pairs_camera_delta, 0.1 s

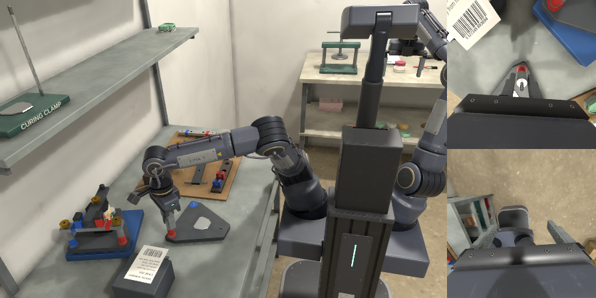R 666 -285 1291, 7 85 53, 96 8 -26, 110. L -165 222 1043, 8 85 53, -57 -40 72, 26. Base. Camera 799, -7 -85 -53

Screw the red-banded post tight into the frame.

R: position x=+0 y=+0 z=+0 | L: position x=-1 y=+0 z=+0 rotation rx=-2.2 ry=-25.0 rz=-15.6 | base forward=+0 left=+0 turn_left=+0.0
